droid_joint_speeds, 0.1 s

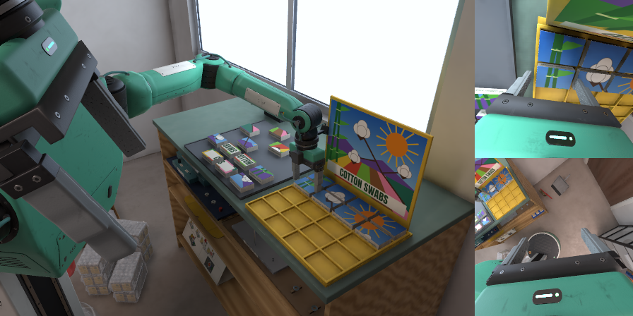R joints -1 122 45 114 -47 86 -151, 408 -298 520, 35 19 -92, 30 -95 -8, 110. L joints 82 66 -95 97 -93 72 -109, 582 415 38, 6 -8 -99, 63 -77 10, 90. Torso joints 615. Base. Camera 537 -505 673, -15 84 -51, 99 15 -5

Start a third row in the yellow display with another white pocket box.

[0.01, 0.00, 0.00, 0.00, 0.00, 0.00, 0.00, 0.00, 0.08, 0.21, 0.06, 0.17, 0.05, 0.13, -0.05, 0.18, 0.000, 0.000, 0.000, 0.00]
